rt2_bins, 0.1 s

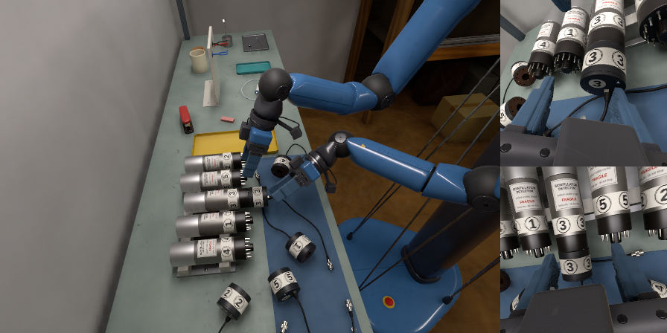R 624 -39 999, 35 16 -92, 0 -99 -17, 64. L 554 15 928, 84 36 -40, 0 -75 -67, 68. Camera 622 454 1513, -1 -69 -73, -100 7 -6

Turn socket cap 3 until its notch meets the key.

0 128 128 128 128 128 128 80 128 127 127 128 128 128 71
